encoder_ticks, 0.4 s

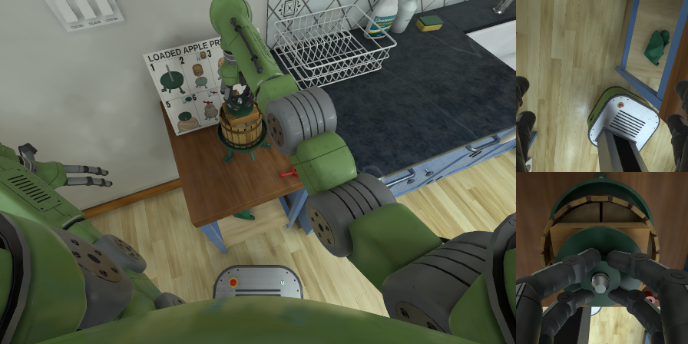R joints -25 54 36 11 45 -127 137, 634 58 1024, -1 -1 -100, 39 -92 0, 4, tips 21 -8 144, 18 12 144, -18 13 145, -18 -15 145. L joints 53 -30 94 55 126 151 -173, 340 485 991, 15 -4 -99, 48 -87 10, 126, tips 18 74 147, 18 -74 147, -18 -74 147, -18 74 147. Torso joints 733. Base. Head 0 62. Camera 99 2 1561, 47 0 -88, 0 -100 0
1766,2659,2458,2176,2560,603,3604,4,21,-8,144,18,12,144,-18,13,145,-18,-15,145,2653,1702,3112,2669,3482,3767,83,126,18,74,147,18,-74,147,-18,-74,147,-18,74,147,733,0,0,2048,2048,2754

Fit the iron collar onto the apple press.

1765,2649,2458,2182,2554,612,3598,0,19,9,134,18,-18,127,-18,-19,127,-18,18,127,2653,1703,3112,2669,3482,3767,83,126,18,74,147,18,-74,147,-18,-74,147,-18,74,147,733,0,0,2048,2048,2754
